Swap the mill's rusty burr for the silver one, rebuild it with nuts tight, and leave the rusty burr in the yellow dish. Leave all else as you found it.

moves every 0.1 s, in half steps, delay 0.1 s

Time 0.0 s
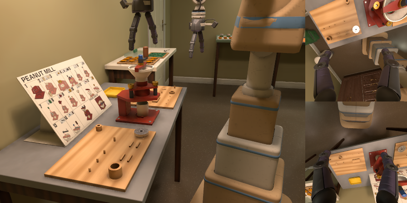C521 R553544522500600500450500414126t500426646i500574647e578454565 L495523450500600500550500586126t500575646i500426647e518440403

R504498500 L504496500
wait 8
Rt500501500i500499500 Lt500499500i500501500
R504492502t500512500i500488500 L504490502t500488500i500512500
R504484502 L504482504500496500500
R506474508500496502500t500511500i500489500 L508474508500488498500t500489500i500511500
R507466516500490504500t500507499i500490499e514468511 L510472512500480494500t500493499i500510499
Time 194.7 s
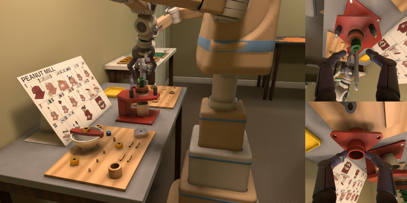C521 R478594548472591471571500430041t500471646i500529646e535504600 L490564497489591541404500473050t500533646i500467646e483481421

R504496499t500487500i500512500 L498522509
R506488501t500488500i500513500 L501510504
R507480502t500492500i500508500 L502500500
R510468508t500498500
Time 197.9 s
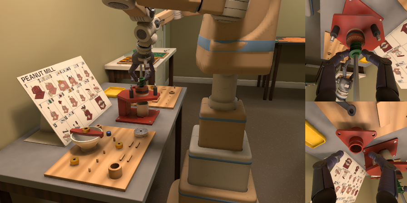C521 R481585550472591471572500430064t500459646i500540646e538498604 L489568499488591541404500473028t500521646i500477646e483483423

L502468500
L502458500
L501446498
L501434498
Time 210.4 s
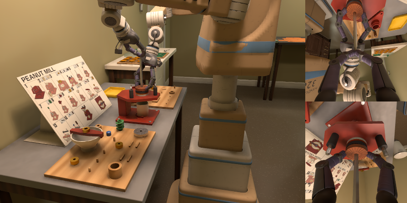C521 R489577501471591470571500430050t500467645i500534646e518495572 L488542499535570562413500549000t500503646i500491647e484482402

R502474500
R502464500e499468502
R502452501e499460502
R504442501e500466502
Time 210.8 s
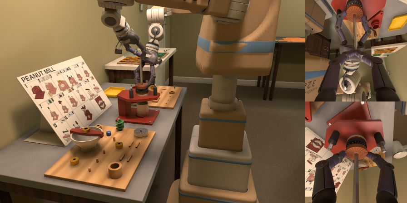C521 R489572501471591470571500430050t500467645i500534646e518490572 L488541499535570562413500549000t500503646i500491647e484482402

R504440501e503470503
R502440501e504462501
R502442501e505464505
R502442501e506462501
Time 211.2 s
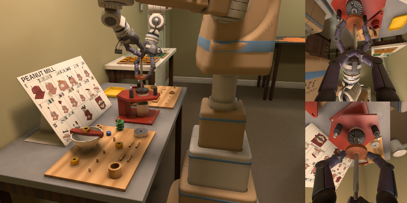C521 R490561501471591470571500430050t500467645i500534646e519483573 L488541499535570562413500549000t500503646i500491647e484482402

R502442501e507464502
R502442501e507468504
R502444501e508466500
R504454501e508470500
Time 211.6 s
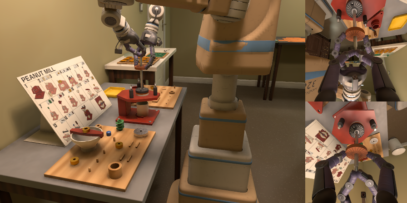C521 R489551501471591470571500430050t500467645i500534646e521476573 L488541499535570562413500549000t500503646i500491647e484482402

R504462501e507480502
R502474501e503492503
Re501498504
hold
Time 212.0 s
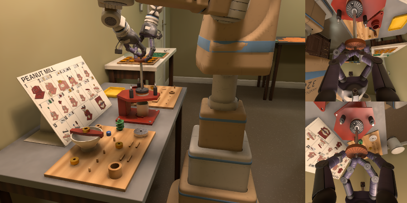C521 R490545501471591470571500430050t500467645i500534646e521473573 L488541499535570562413500549000t500503646i500491647e484482402

hold
L501494494t500495498
L496486484t500501499i500504498
L486486468t500512500i500493499
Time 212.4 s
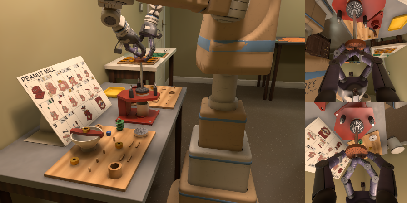C521 R489545501471591470571500430050t500468645i500534646e521473573 L487540497535571562413500549000t500504646i500492647e484481401

L476494452t500519500i500486500
L473510447
L476526454t500510500
L490546478i500495500
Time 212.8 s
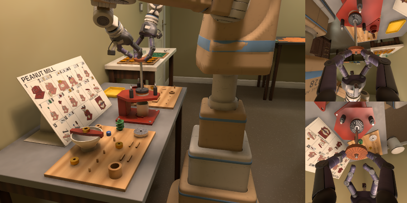C521 R489545501471591470571500430050t500468645i500534646e521473573 L482543487535571562413500549027t500522646i500479647e485482394

L502558501i500498500
L513556518
L517548527
L520540530
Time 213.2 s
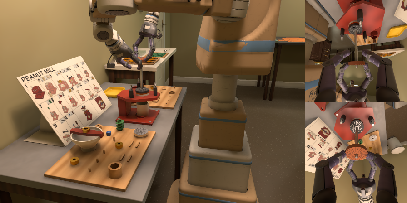C521 R489545501471591470571500430050t500468645i500534646e521473573 L483555490535571562413500549029t500523646i500477646e484489397

L522538532
L522534532
L520532532
L517526527
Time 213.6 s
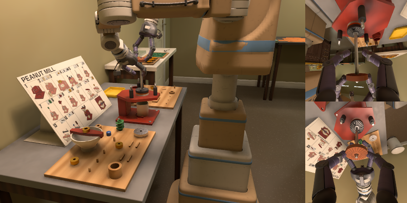C521 R490545501471591470571500430050t500468645i500534646e521473573 L487563496535571562413500549029t500523646i500477646e483494403

L513518519
L509508510
hold
hold
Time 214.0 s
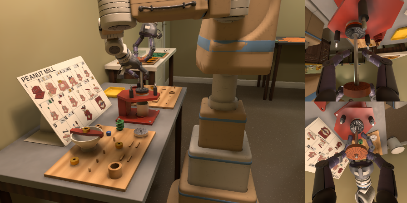C521 R490545501471591470571500430050t500468645i500534646e521473573 L488566499535571562413500549029t500523646i500477646e482496405

L502498500
hold
hold
L502498500
hold
hold
Lt500495500i500505500
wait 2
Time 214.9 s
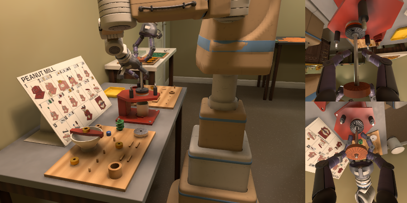C521 R490545501471591470571500430050t500468645i500534646e521473573 L488566499535571562413500549023t500520646i500480647e482496405

Lt500495500i500505500
Lt500495500i500505500
Li500505500
Lt500495500i500505500
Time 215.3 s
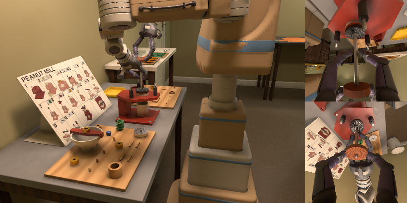C521 R489545501471591470571500430050t500468645i500534646e521473573 L488566499535571562413500549012t500514646i500485647e482496405

Lt500495500i500505500
Lt500495500i500505500
Lt500497499i500505498
Lt500490495i500517492
Lt500482490i500527484
L504500499t500480488i500530482
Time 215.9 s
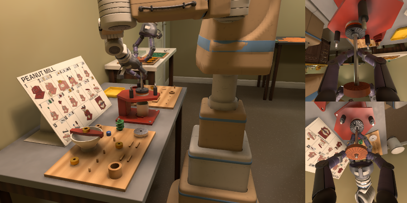C521 R489545501471591470571500430050t500468645i500534646e521473573 L488566499535571562413500549005t500511646i500489646e482496405

L502502500t500480489i500530483
L502502500
Lt500481490e501494504
hold
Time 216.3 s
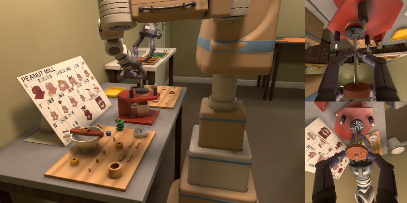C521 R490545501471591470571500430050t500468645i500534646e521473573 L488567499535571562413500549003t500510645i500490646e482496405

hold
hold
R502486501
R502478501
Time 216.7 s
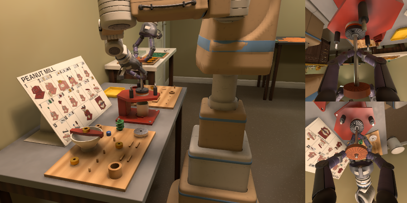C521 R490545501471591470571500430050t500468645i500534646e521473573 L488567499535570562413500549003t500509645i500490646e482496405

R502470501
R504464499 Lt500485492
R504462499
R504464501t500531486i500453474
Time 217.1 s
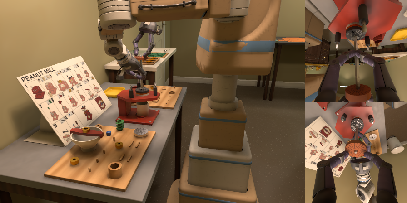C521 R489539501470591470571500430000t500492637i500503636e523469573 L488567499534571562413500549000t500507644i500495644e482496405

R502478501t500519493i500474487e506482501
R502486500t500519492i500475487 Lt500484491i500523485
R502490500t500491508i500512510 Lt500505502i500495502
Rt500499505i500509508 Lt500497499i500507497
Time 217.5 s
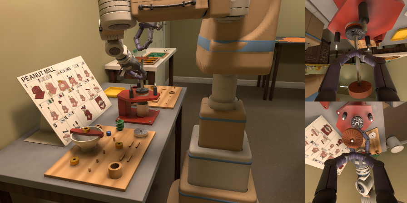C521 R489535501470591470571500430000t500491642i500502640e524466573 L488567499535571562413500549000t500507644i500495644e482496406

Rt500503504i500507507 Lt500490495i500518491
Rt500507501i500501503 Lt500482491i500527484
Rt500491500i500509501 Lt500484491i500525485
R502498501t500476500i500521500 Lt500501501i500500501
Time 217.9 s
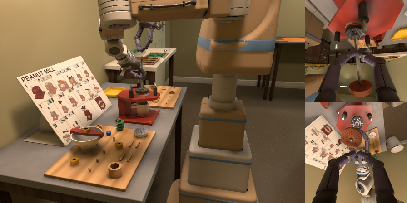C521 R489535501471591470571500430007t500489646i500512647e524466573 L488567499535571562413500549000t500507644i500496645e482496405

R503498503498500500500t500464500i500532500 Lt500498499i500505498
Rt500472500i500528500 Lt500494497i500510495
R505498503 Lt500498501i500501501
R505498505498500500500
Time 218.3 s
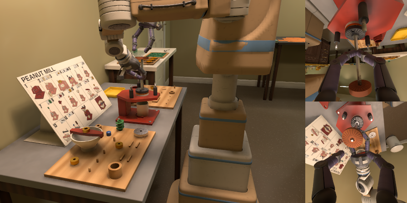C521 R489535502470590469571499430067t500457646i500541647e524466574 L488567499535571562413500549000t500507645i500495645e482496405

R503500505 Lt500498501
R504500507496500501500 Lt500496498i500508497
R504500507 Lt500487493i500520489
R504498507498500499500 Lt500480489i500530482
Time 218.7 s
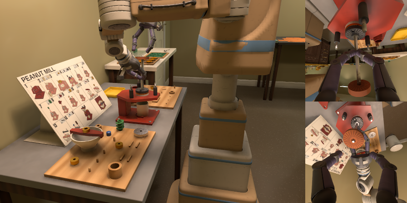C521 R490536503470590467571498430071t500456646i500544647e525468577 L488567499535571562413500549000t500507646i500495647e482496405

R505498505498500499500 Lt500480489i500530481
R505500505496500501500 Lt500486493i500521488
R504500507 Lt500491496i500515493
R504500507496498501500
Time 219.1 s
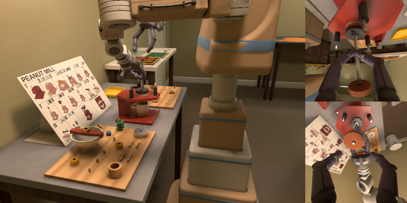C521 R490536504470589465571496430071t500456646i500544647e525469579 L488567499535571562413500549000t500506645i500495646e482496405

R503498505
R505498505498500499500
R505500505498500499500 Lt500493497i500511495
R503500505496500501500 Lt500495498i500509496
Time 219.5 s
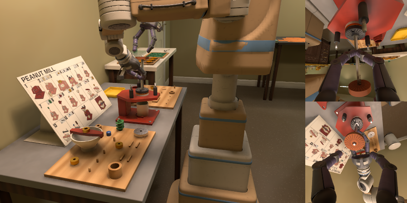C521 R491537505471588463572494431071t500456646i500544647e526470582 L488567499535571562413500549000t500506646i500495647e482496405

R504500507496500501500
R506500507
R505498505498500500500
R503498505496500501500
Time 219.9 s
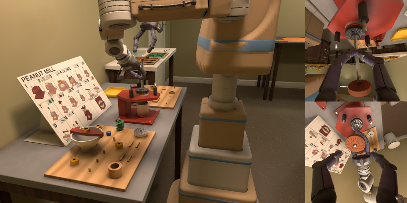C521 R491537506471587461572493431071t500456646i500544647e527471584 L488567499535571562413500549000t500507646i500495647e482496405

R503498505
R503498503498500499500
R503498503
R503500503498500500500
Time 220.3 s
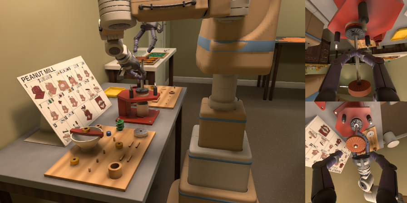C521 R491537507471587459572492431071t500456646i500544647e527473586 L488567499535571562413500549000t500507646i500495647e482496405

R505502503
R504506501
R502512500
R501516498
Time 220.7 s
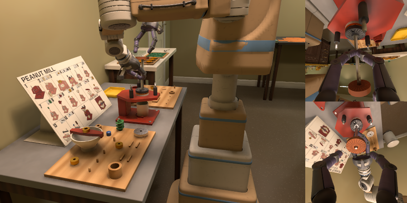C521 R491539507471586459572491431071t500456646i500544647e527474587 L488567499535571562413500549000t500507646i500495647e482496405

R501518498
R501520498
R501520498
R502516500
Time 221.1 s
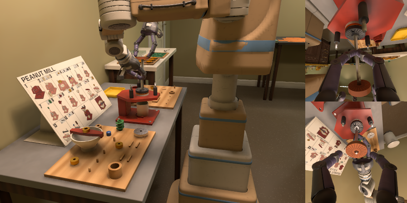C521 R491544507471586459572491431071t500456646i500544647e526477587 L488567499535571562413500549000t500507646i500495647e482496405

R502512500
hold
hold
hold
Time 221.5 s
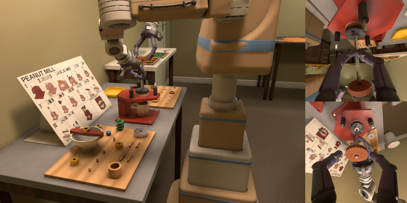C521 R491545507471586459572491431071t500456646i500544647e526479587 L488567499535571562413500549000t500507646i500495647e482496405

Rt500505500i500495500
hold
Rt500505500
Rt500505500i500495500
Rt500505500i500495500
Rt500505500i500495500
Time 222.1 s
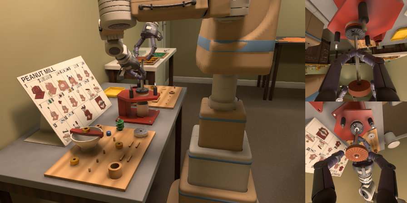C521 R491545507471586459572491431059t500462646i500538647e526479587 L488567499535571562413500549000t500507646i500495647e482496405

Rt500505500i500495500
Rt500502500i500497500
Rt500516496i500475494
Rt500530489i500456482
Rt500538484i500447473
hold
Rt500538484i500446472 Lt500497499i500505498
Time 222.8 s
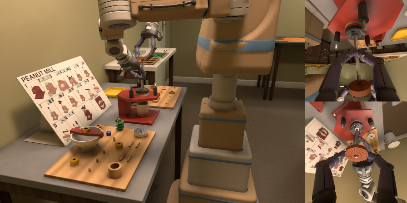C521 R491546507471586459572491431050t500468645i500534646e526479587 L488567499535571562413500549000t500507646i500495647e482496405

hold
Lt500498499
Li500504498
Lt500504499i500497499
Lt500512500i500487500
Lt500516500i500482500
hold
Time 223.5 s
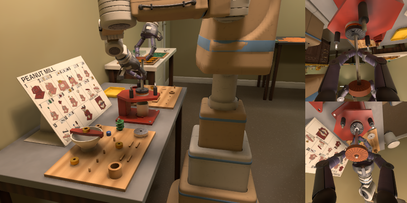C521 R491546507471586459572491431050t500468645i500534646e526479587 L488567499535571562413500549015t500517646i500486646e482496405

hold
hold
Li500499500
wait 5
R501496498502500500500
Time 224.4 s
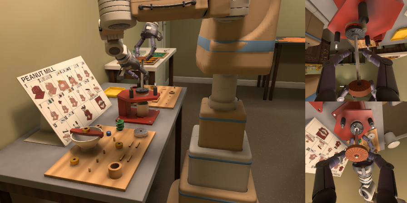C521 R491546507471586459572491431050t500468645i500534646e526479587 L488567499535571562413500549031t500524646i500476647e482496405

R501496496504500499500 L502500500
R501496494506500499500 L502506500
R502496491506500499500 L502512500
R502498489506500499500 L502518500
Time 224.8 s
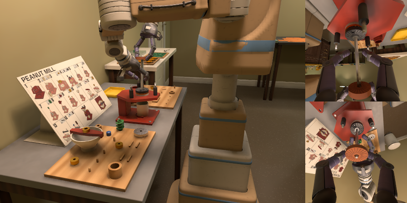C521 R490545506472588462572493431050t500468645i500534646e524477583 L488569499535571562413500549031t500524646i500476647e482497406

R500498490508500500500 L504520501
R500496490508500500500 L504520501
R499498488508500498500 L502520500
R500498490508500498500 L502518500
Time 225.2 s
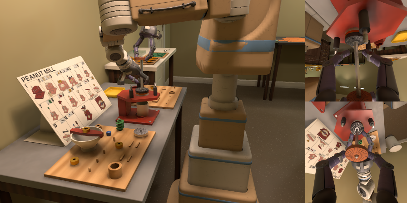C521 R490545503473590467572496431050t500468645i500534646e522475577 L488573499535571562413500549031t500524646i500476647e483500407

R500498490506500499500 L502514500
R500498490506500499500
R500498492506500499500
R502498493506500501500
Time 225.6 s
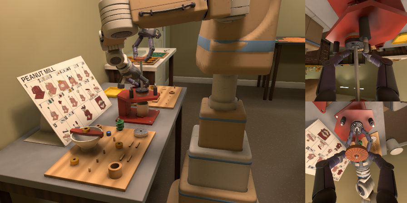C521 R489546501474592471572499430050t500468645i500534646e521473572 L488576499535571562413500549031t500524646i500476647e483501407

R503496495
R502496500502500500500
hold
R502498501
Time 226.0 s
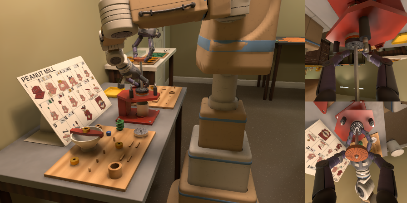C521 R489546501474593473572500430050t500468645i500534646e521472570 L488576499535571562413500549031t500524646i500476647e483501407

hold
Lt500495500i500505500
L502500501
L502502501t500495500i500505500
L504504501t500495500i500505500
L504504499t500495500i500505500
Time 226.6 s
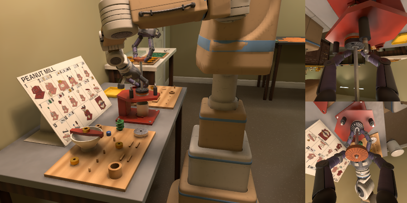C521 R489546501474593473572500430050t500468645i500534646e521472570 L488576499535571562413500549021t500519646i500481647e483502407

L502502500t500495500i500505500
L502500501t500495500i500505500
Lt500495500i500505500
Lt500495500i500505500
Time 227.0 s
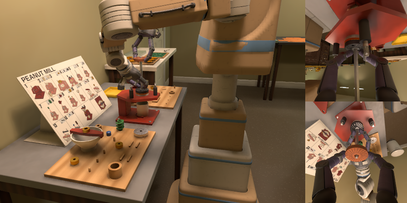C521 R489546501474593473572500430050t500468645i500534646e521472570 L488577499535571562413500549010t500513646i500487647e483502408

L502498500t500497500i500501500
Lt500494497i500510496
Lt500487493i500521489
Lt500480489i500531482
L502500500t500480489
L502502500i500530483
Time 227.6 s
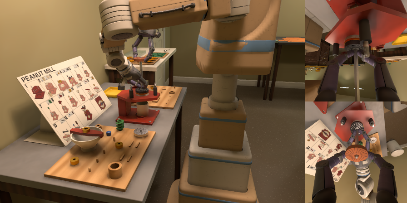C521 R489546501474593473572500430050t500468645i500534646e521472570 L488577499535571562413500549004t500510645i500489646e483502408

L502502500
L502504500
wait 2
R502494500
R502488500
R502484500
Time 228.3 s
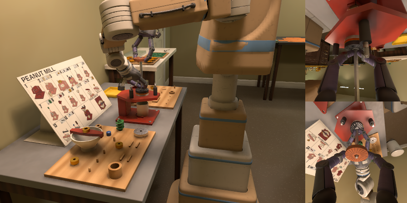C521 R489545501474593473572500430050t500468645i500534646e521472570 L488578499535570562413500549004t500509645i500489646e483503408

R502478501
R502476501
R504476501
R504468501
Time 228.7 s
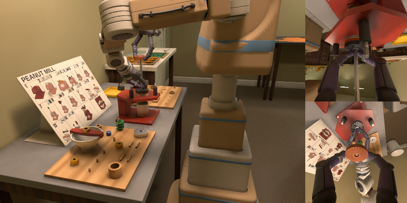C521 R489543501474593473572500430050t500468645i500534646e521470570 L488577499535570562413500549004t500509645i500489646e483502408

R502464501
R502470501
R502478501
hold
